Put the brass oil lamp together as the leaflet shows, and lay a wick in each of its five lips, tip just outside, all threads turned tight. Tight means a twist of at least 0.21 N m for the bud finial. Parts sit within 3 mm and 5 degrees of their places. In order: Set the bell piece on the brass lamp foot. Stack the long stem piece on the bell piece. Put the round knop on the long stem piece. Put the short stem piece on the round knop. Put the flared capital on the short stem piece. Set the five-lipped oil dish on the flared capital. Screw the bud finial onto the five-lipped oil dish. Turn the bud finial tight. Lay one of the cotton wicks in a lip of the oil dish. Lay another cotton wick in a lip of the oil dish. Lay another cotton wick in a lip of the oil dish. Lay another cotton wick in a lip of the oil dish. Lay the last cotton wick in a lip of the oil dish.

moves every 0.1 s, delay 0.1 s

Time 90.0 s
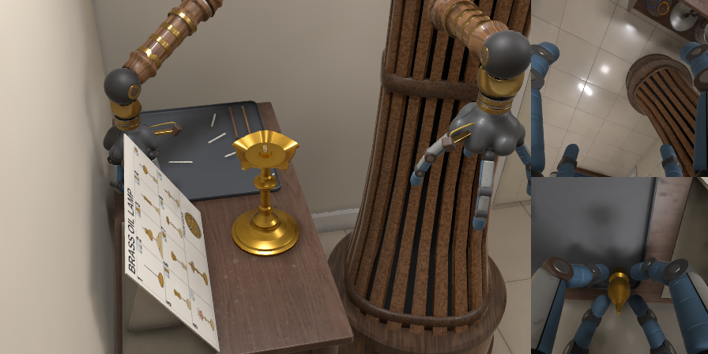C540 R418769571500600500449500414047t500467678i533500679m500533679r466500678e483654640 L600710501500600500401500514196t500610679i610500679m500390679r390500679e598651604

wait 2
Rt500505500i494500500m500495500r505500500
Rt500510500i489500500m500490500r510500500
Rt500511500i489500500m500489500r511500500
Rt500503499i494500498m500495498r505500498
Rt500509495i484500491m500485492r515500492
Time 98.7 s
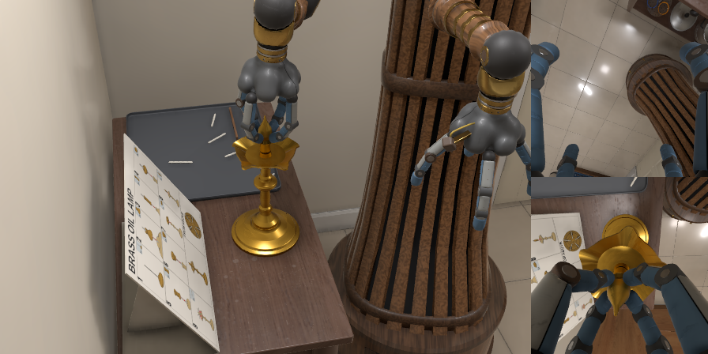C540 R498708541493600498575504434024t500477677i521498677m501521676r478499676e517676638 L600710501500600500401500514196t500610679i610500679m500390679r390500679e598651604

R501500499500539500500e475489497
R501500499500539500500e476489497
R501500499500540500500e478489497
R501500499499541500500e481490497
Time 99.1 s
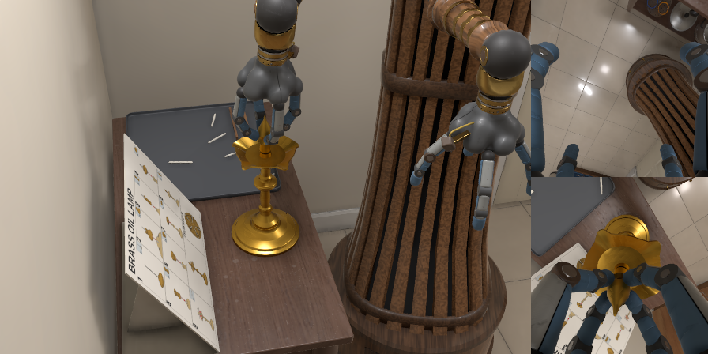C540 R498708540492600503525505403024t500477677i521499677m500521676r478499676e507671637 L599710501500600500401500514196t500610679i610500679m500390679r390500679e598651604

R501500500499541500500m499474484e484491497
R501500500500543500500e486492496
R501500500500544500500e489494496
R501500500499545500500e493496498
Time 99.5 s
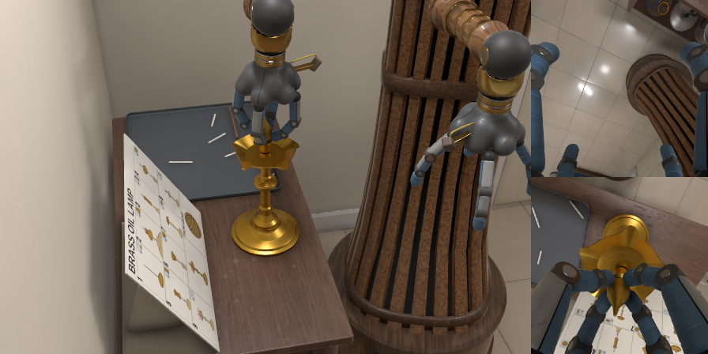C540 R498708540495600506471504404024t500477677i521499677m500521676r478499676e500668635 L600710501500600500401500514196t500610679i610500679m500390679r390500679e598651604

R501500500499546500500e495497499
R501500500500547500500t499524485i472498483e498499499
R501500501500549500500e502501499
R501500501500550500500e506503501
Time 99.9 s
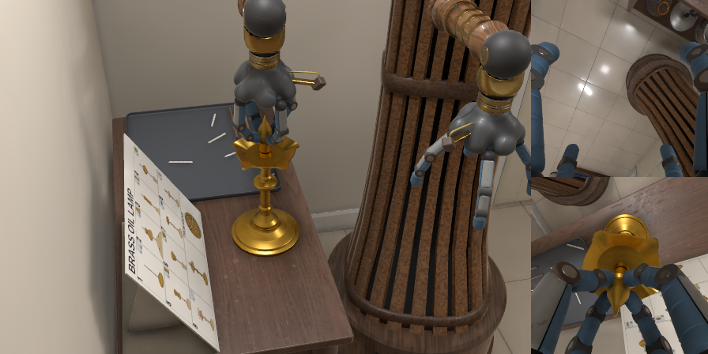C540 R498708540500600508412504453024t500477677i521499677m500521676r478499676e498667635 L600710501500600500401500514196t500610679i610500679m500390679r390500679e598651604

R501500501500550500500e509505502
R501500501499551500500e512507503
R502500501499552500500e515509503
R502500501500552500500e515509503
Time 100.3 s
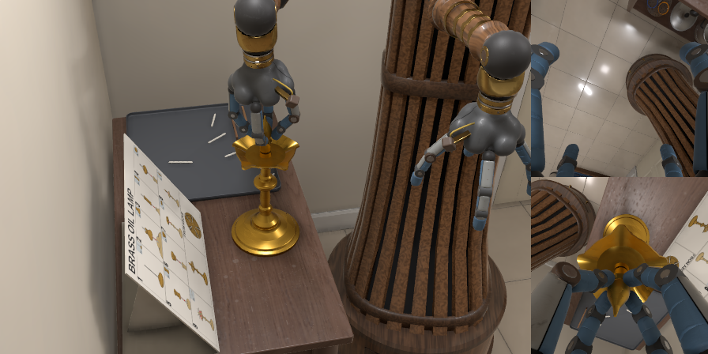C540 R497708541506600505404504527024t500477677i521499677m500521676r478499676e502669636 L600710501500600500401500514196t500610679i610500679m500390679r390500679e598651604

R502500501500545500500e505502505
R502500501500534500500e494495508
R502500501500520500500e492494506
hold
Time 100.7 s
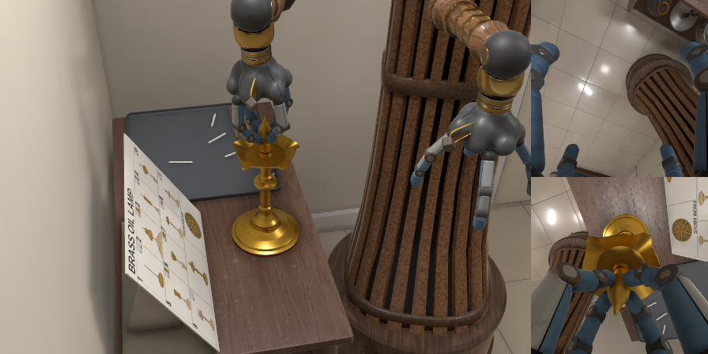C540 R498708541508600501437504577024t500477677i521499677m500521676r478499676e505670639 L600710501500600500401500514196t500610679i610500679m500390679r390500679e598651604

hold
R501498501
hold
hold
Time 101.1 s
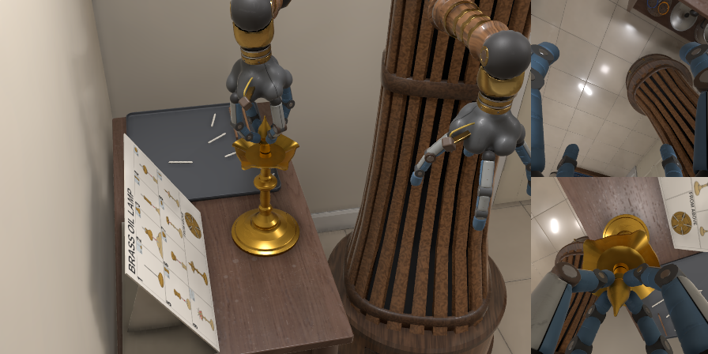C540 R497708541508600500446504584024t500477677i521499677m500521676r478499676e504669639 L600710501500600500401500514196t500610679i610500679m500390679r390500679e598651604

hold
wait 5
R502500501t500513493i485498493m500486493r517499491e495497500
Rt500501500i499500500m500499500r501500500e491494501
R502501500500499500500t500499500i501500500m500501500r499500500
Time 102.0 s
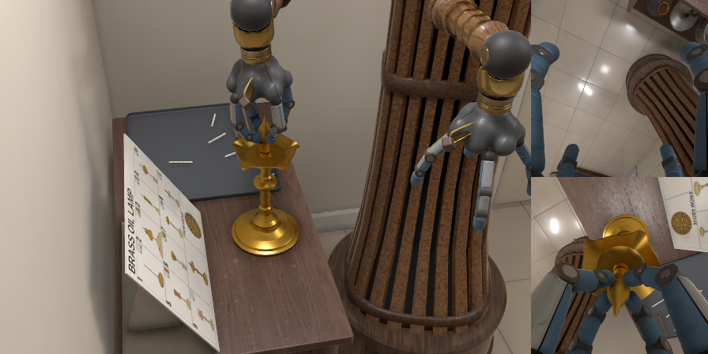C540 R498708541508600500446504584024t500477677i521499677m500521676r478499676e503669640 L600710501500600500401500514196t500610679i610500679m500390679r390500679e598651604

R502501500t500499500i501500500m500501500r499500500
Rt500498499i502500499m500501499r499500499
R502499501500497500500t500497499i502500499m500502499r498500499
R502499501500486501500t500497500i503500500m500502500r497500500
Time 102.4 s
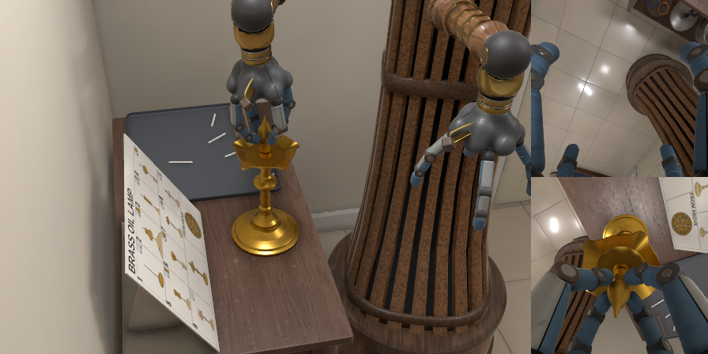C540 R498708541508600500445504584029t500475677i523499677m500524677r475499677e502668640 L600710501500600500401500514196t500610679i610500679m500390679r390500679e598651604

R502498500499473502500t500499500i502500500m500502500r498500500e473482502
R501497501499461503500m500501500
R501497501499452503500e459468501
R502498501498448502500t500499501i503500501m500502501r499500501
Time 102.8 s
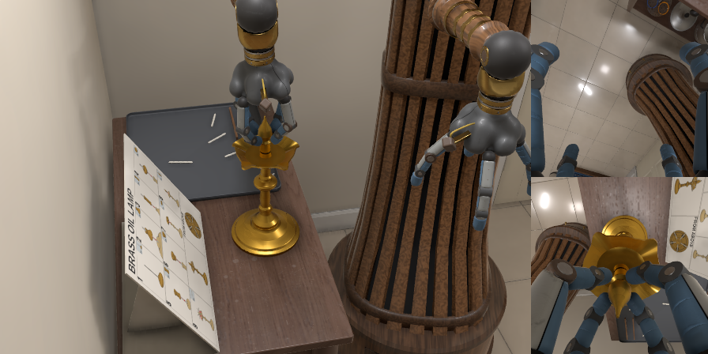C540 R498708541504600502418502557034t500473677i526499677m500526677r473499677e492661641 L600710501500600500401500514196t500610679i610500679m500390679r390500679e598651604

R502498501498447501500t500497501i504500501m500504501r497500501e462463501
R502497501498448501500t500497502i504501502m500504502r497501502
R502497501498448500500t500497501i503501501m500504501r497501501e468462499
R501498501499448499500t500498501
